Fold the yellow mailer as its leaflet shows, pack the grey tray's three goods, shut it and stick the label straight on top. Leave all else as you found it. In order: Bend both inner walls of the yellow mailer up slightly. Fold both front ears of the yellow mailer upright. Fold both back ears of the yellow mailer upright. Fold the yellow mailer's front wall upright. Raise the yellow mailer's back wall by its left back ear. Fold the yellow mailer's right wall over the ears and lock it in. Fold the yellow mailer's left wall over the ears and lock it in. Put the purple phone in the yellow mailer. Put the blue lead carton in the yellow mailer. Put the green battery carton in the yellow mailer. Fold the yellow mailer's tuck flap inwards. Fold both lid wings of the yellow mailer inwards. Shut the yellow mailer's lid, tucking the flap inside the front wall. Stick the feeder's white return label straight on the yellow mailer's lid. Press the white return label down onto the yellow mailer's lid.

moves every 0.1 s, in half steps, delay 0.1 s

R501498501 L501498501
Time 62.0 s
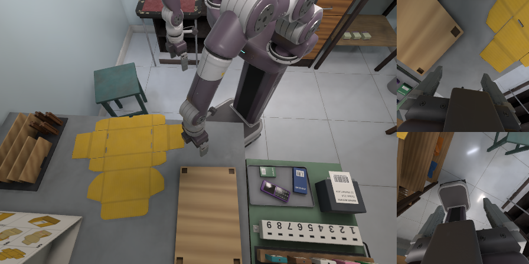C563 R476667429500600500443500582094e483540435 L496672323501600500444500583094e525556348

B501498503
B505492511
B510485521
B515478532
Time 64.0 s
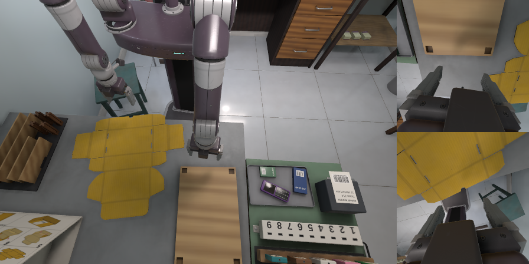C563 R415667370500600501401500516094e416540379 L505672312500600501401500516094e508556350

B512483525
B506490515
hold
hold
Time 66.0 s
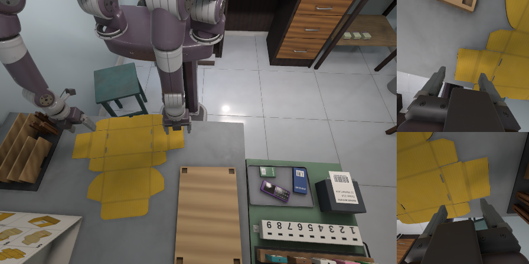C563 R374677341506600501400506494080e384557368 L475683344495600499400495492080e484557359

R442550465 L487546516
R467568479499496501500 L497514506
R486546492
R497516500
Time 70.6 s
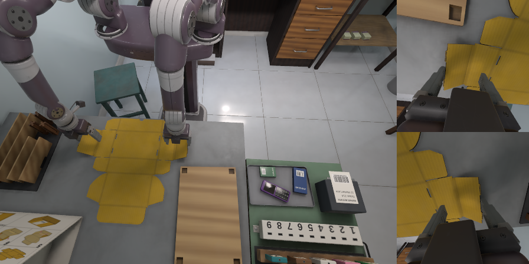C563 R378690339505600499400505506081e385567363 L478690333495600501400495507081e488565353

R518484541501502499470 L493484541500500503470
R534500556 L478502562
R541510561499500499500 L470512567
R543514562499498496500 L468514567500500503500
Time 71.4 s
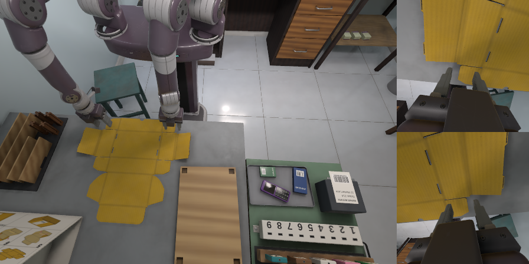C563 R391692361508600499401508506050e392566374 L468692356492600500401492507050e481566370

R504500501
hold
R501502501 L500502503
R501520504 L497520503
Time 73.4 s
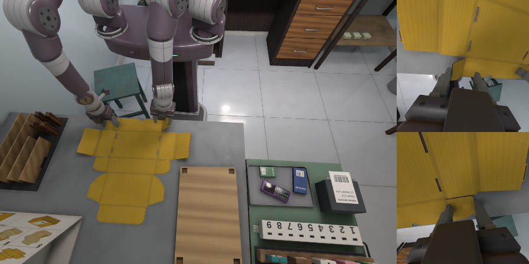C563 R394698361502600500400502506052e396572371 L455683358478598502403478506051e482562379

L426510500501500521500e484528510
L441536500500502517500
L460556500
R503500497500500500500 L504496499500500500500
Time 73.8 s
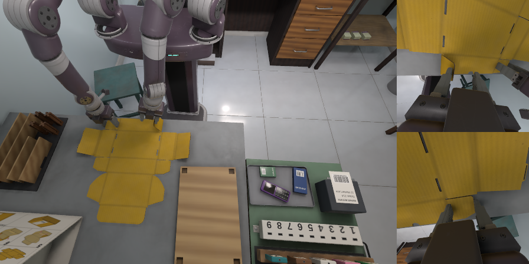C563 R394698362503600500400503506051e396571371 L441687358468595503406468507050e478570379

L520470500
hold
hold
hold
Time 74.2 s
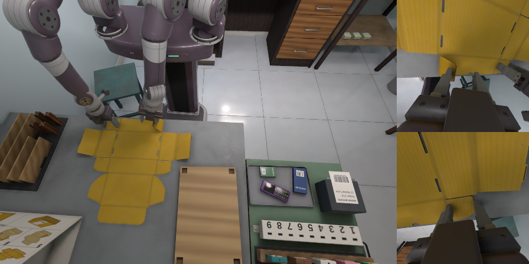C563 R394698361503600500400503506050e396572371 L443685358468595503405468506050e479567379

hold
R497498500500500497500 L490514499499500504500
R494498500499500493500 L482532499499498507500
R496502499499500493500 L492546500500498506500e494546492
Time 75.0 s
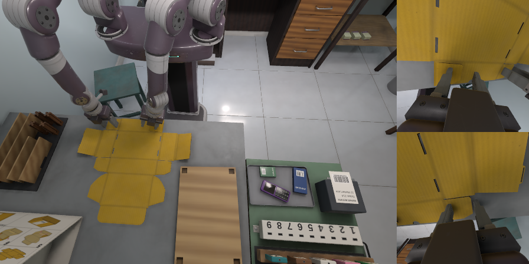C563 R394698361507600499400507506050e394572373 L441694357464593502407464506048e478576377

R518506499 L501508501
R518506499
R514504500
R510496499
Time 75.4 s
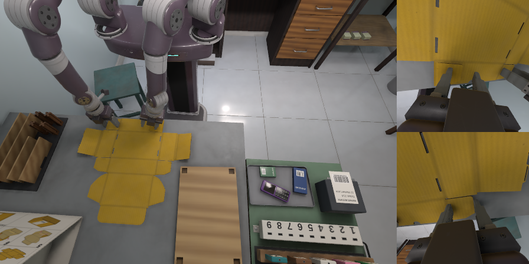C563 R395698361506600499400506506053e396572372 L441694357464593502407464506049e478576377

R510486499500500494500
R513470499500500492500
R517456500499500487500 L500508503
R528450500500500483500
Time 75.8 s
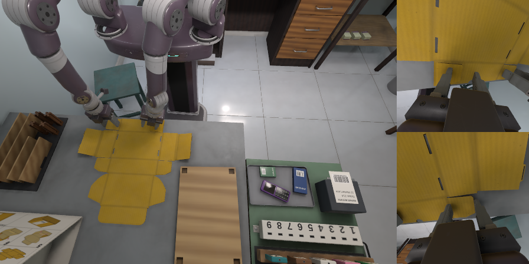C563 R396694361509600499401509506053e395567375 L441694357465594502407465505050e478576377

R538450498500500480500
R552458498499500476500
R564468498499500476500
R574488497500500477500
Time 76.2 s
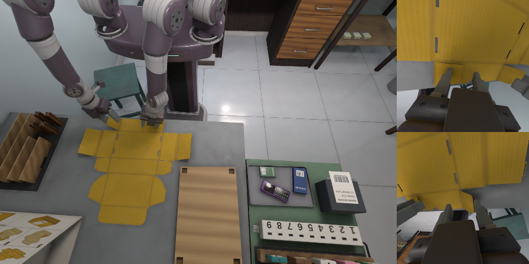C563 R404683360522598498403522506051e398559380 L441694357465594502407465506050e478576377

R575510496500500480500
R565538497499500484500
R545560497499500490500
R520560497500500492500
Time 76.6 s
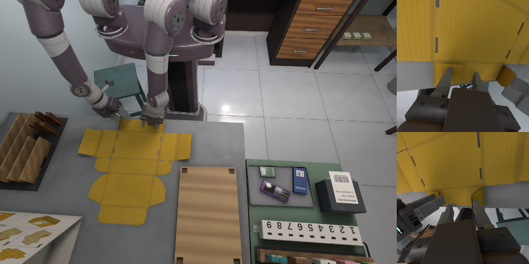C563 R418686359532595498405532506050e403567379 L441694357464593502407464506049e478576377

R501548501499500493500
R497528503
R496504501497500500500 L503504503500500500500
R482480501500500508500 L517480503500500492500
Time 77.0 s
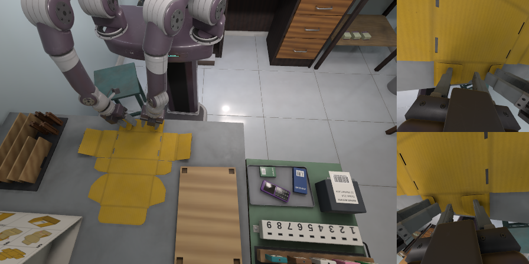C563 R419694359535594498407535506049e402573378 L441694357465594502407465506049e477576377

R463456503501500518500 L538454501500500483500
R445442504501500527500 L557440497499500476500
R435442500501500530500 L568444491499500470500
R448462465501500521500 L549464459499500479500
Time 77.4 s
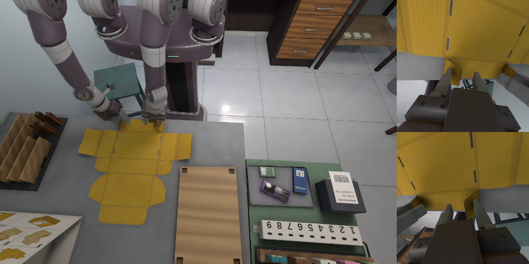C563 R409685360521598498402521506050e401559378 L451684356478598501403478506050e476560373

R466486424503500511500 L527486422500500489500
R476498405503500506500e494502455 L517498404e501502428
R477498404501500504500e501512484 L514500401501500496500e508512441
R477494407500500506500 L515496405499500496500
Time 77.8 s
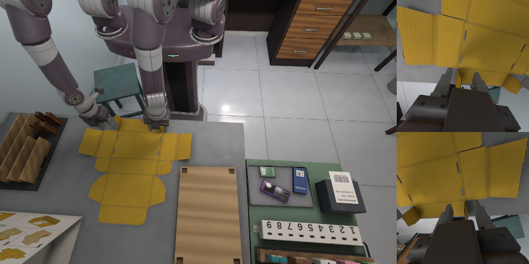C563 R401682343514599499401514506050e400560369 L456681339486599502401486506050e477559358

R476494411 L517496409499500496500
R471504412499500504500 L521506408499500496500
R464520417497500506500 L527522411499500496500
R462544436499500504500 L531546429499500496500
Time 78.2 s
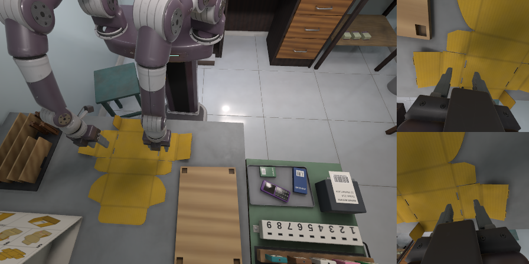C563 R395682323510599500401510506050e398569361 L460682318489599502401489506050e481566349

R463558455499500504500 L532560453
R477540480 L521540479497500497500
R494512497
R500498503 L501498504
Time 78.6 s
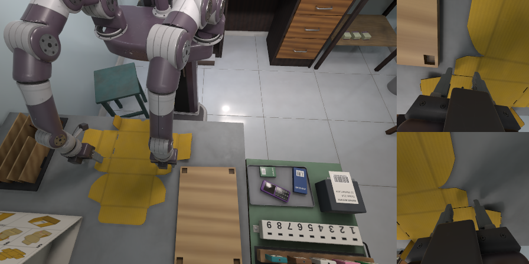C563 R389692314508600500401508506050e395580357 L465692309491600502401491506050e483576345

hold
hold
hold
R506520500 L501522499
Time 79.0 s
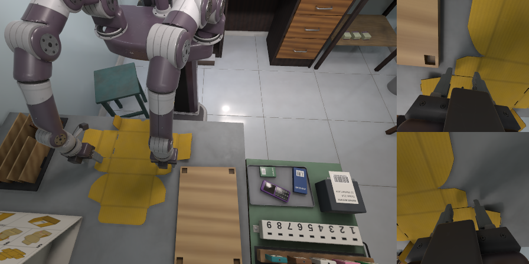C563 R389692315508600500400508506050e395580357 L465692309491600501401491506050e483576345

R511540500 L503540500
R511534500 L500534500
R508516500 L496516501
R513504501 L486506503
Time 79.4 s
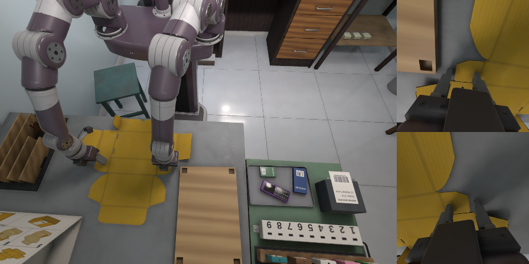C563 R390698314508600500400508506050e396586356 L465698309492600501401492506050e482582344

R517504503 L476506504
R513504501500502506500 L477506503
R507506501500502511500 L486504503
L492496503
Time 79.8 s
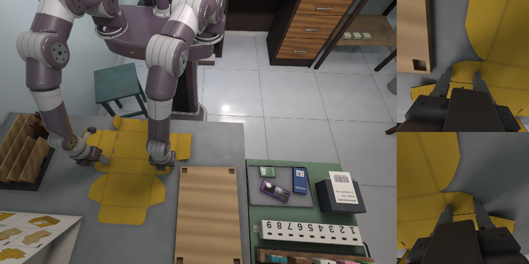C563 R392698314504600500400504506051e399585355 L463698309493600501400493506053e480582345

L490486501500500506500
L486468500500500508500
R504506501500500500500 L482454501500500514507
L473448501500500517500
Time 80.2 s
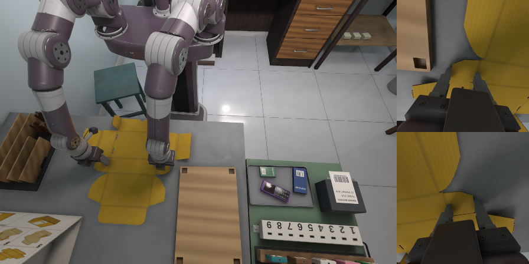C563 R392698314502600500400502506051e399585355 L462694309490600501401490506053e481577345

L462448502500500520500
L449456503501500524500
L438468503501500524500
L431488504501500521500
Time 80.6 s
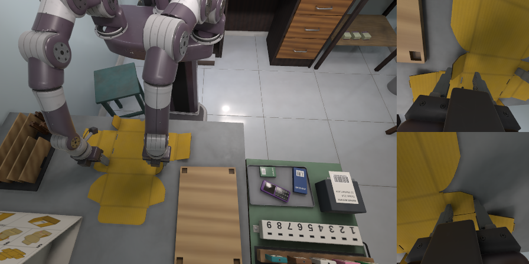C563 R392698314502600500400502506051e399585355 L454683310477597502403477506051e481570347

L428508504500500520510
L439536504501500516500
L459558504500500511500
L483564500497502508489
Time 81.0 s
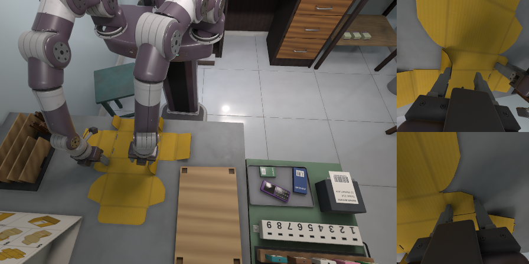C563 R392698314503600499400503506051e399585355 L440686311468595503406467505060e476578347

R503504503500500500500 L500550500497500506500
R500504506500500494500 L504530501499500504500
R494502506499500490500 L501512501
hold
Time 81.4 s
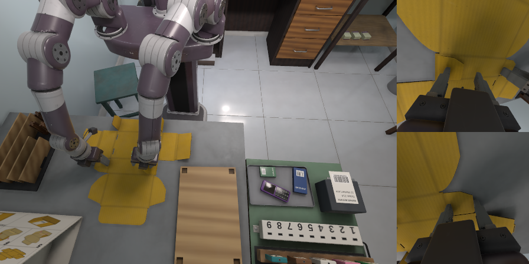C563 R392698314506600499400506506050e397586356 L439694311464593502407464506059e477584347

hold
R500502503501500499500 L499506501
hold
hold
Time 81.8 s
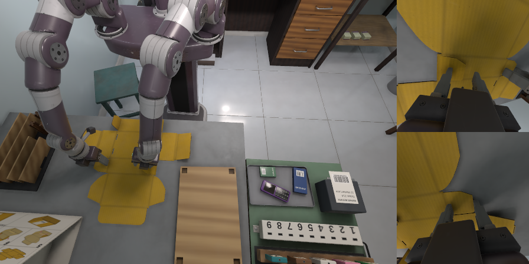C563 R392698314508600499400508506050e397586356 L440695311465594502407465506049e477584347

hold
R507504501
R511504500
R511504500
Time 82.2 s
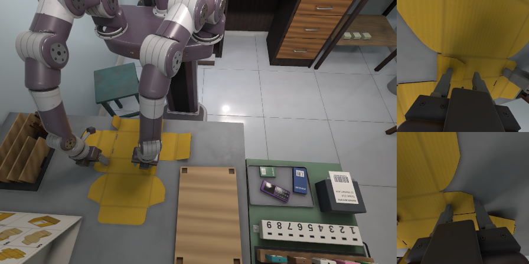C563 R392698314507600499400507506052e397586356 L440695311465594502406465506050e477584347

R510502501
R510494501
R510484501
R514468500499500493500
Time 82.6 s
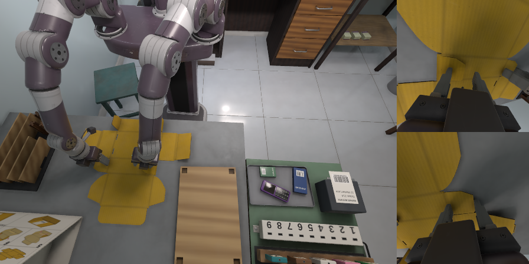C563 R392697314507600500400507506053e398584356 L440695311466594502406465506050e477584347

R520456500499500487500
R527450501500500483500
R537450500500500480500
R551456500500500477500
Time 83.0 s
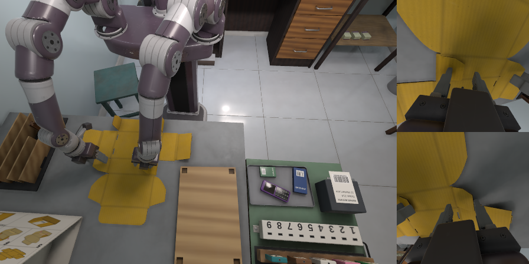C563 R397687313517599499402517506052e397576358 L440695310465594502406465506050e477584347

R564468498499500476500
R571486497499500479500
R572508498499500482500
R561536498500498486500
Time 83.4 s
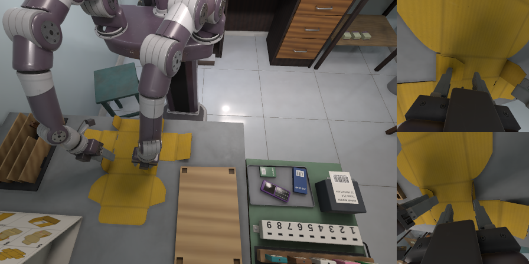C563 R411681313530595498405530506049e401574358 L440695310465594502407465506050e477584347

R544558498500498489500
R520560497
R501548501497500494500
R497528503
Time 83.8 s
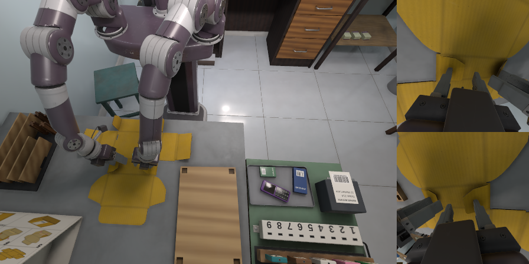C563 R416694312535594498406535505050e402584356 L440695310465594502406465506050e477584347

R494506503500502500500 L497502503
R480478503500502508500 L511478503500500494500
R463454503500500520500 L530452501500498483500
R443438506501500527500 L552438498497498475500
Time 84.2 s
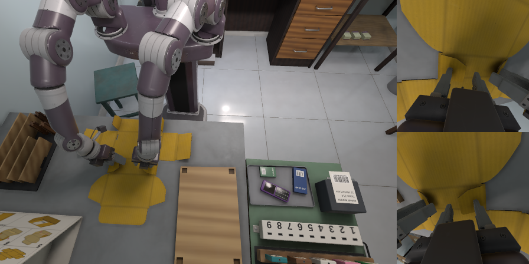C563 R412690312529596498404529505050e402579356 L443690310471596502405471505050e477578347

R434438513502496533460 L562440500497506472540
R452454537500472537460 L520460506491532483540
R476470564499446538460 L468480510486560497540
R493486583497434525500 L441490514484572501510
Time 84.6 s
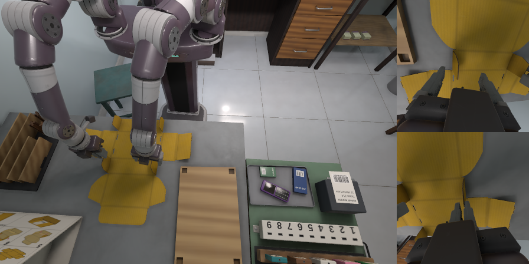C563 R401680320504600500401504485000e405566361 L446681311482598500406483529091e475570350

R505494595499430510500 L436492516483574503500
R506498599501430504500 L436492516483574506500
R506498599501430501500 L439494516483574506500
R506500599503430500500 L441498514484574504500
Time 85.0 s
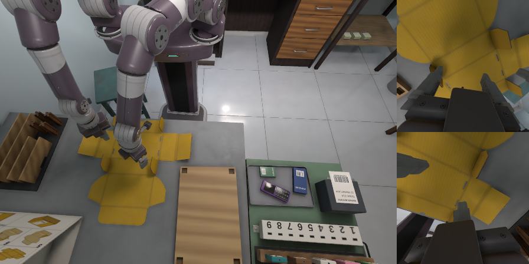C563 R402679341500600499422499437000e406557369 L432680314479598499438487577092e468571354

R506500599501432501500 L439504516486574506500
R507500598501432501500 L442512516484574507500
R507502600501432501500 L446524517484570507500
R506510599501432501500 L456544516487554504500
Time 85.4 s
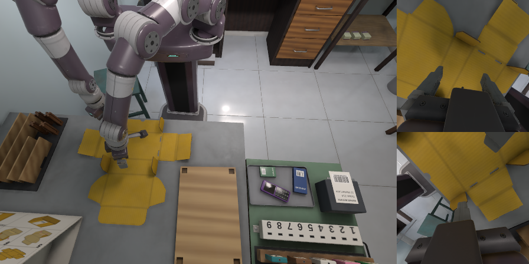C563 R403680362500600499464499407000e406553375 L419683317475597501489496599092e462577356

R506516590501436501500 L465556513492534503500
R506510557501460501500 L483538509494516503500
R504502521
L503500500
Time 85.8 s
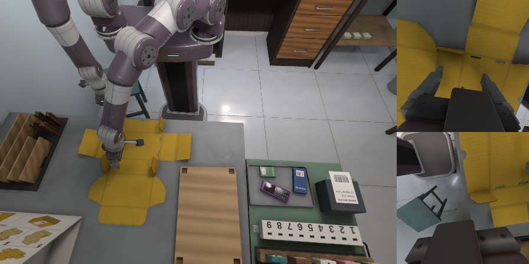C563 R404682375499600499495499400000e407556386 L414691319474597502506500600092e460586356

hold
R501504501 L501502501
R504532499 L503520500
R507558493 L504538499
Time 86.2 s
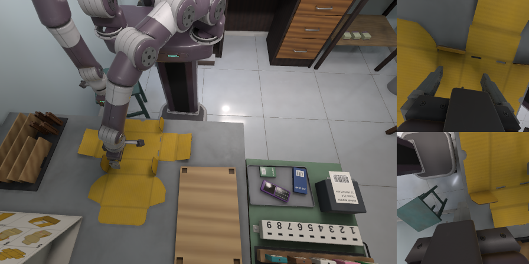C563 R404685374499600500495500400000e407559385 L414693319474597502506500600092e460588356

R504546484 L504540499
R501516476 L503528500
R501494479 L503520503
R501486482
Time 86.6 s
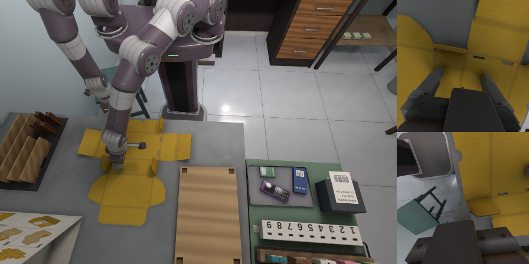C563 R405691371499600500494500400000e407564381 L415697318474597502506500600092e460592356

R499476473
R497468463 L503520503
R497468449
R497472438
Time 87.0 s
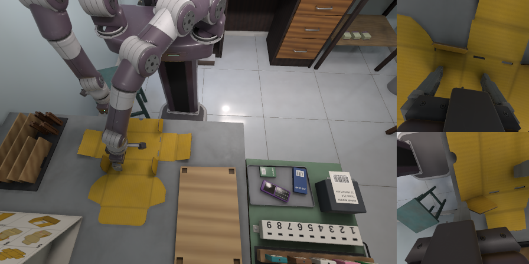C563 R405685365499600501494501400000e406558374 L415697318474597501505500600092e460593355

R497482426 L504520504500502500500
R496494436
R500492497
R510486558499500499540
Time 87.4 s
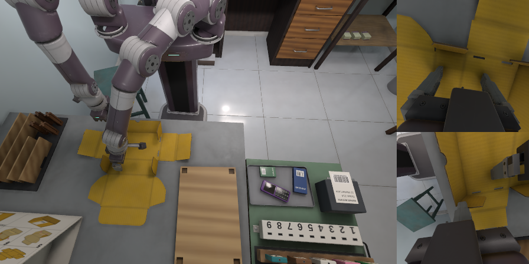C563 R404681357499600500494500400000e406555369 L415697318474596502505500600092e460592356

R545486559499500499540
R582500531500500500540
R591530503500500500520
R576558488
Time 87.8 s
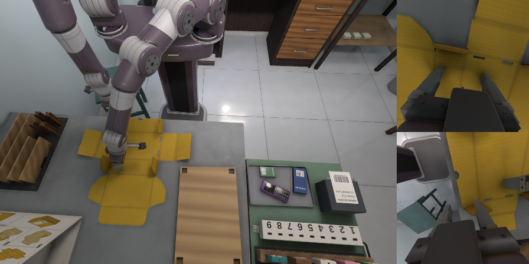C563 R418682365500600500494500400061e417555374 L415697318474596502505500600092e460593355

R545572486
R520568483
R506534475
R500496466499500501500
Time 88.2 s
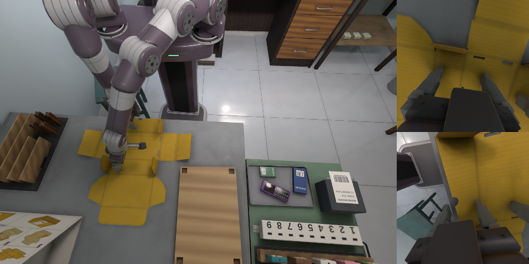C563 R424694361500600500494500400061e423567367 L415697318474596502505500600092e460592355

R497470463
R498464465499500501483
R500478466
R500498472
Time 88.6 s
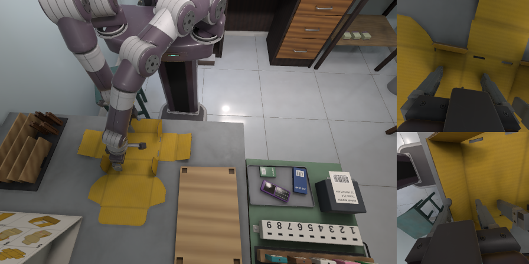C563 R424688355499600500494500400046e422562368 L415697318473596501505500600091e460593355

R500508477500500500475
hold
hold
hold
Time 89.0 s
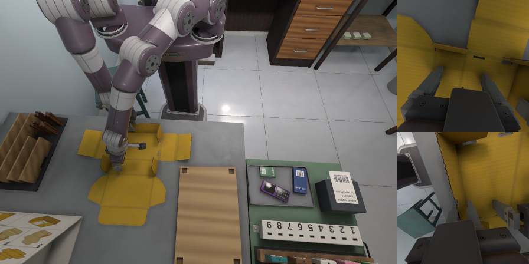C563 R424688353499600501494501400022e422563367 L415697318474596502505500600091e460593355

R500506494497500500487
hold
hold
hold
L504514504
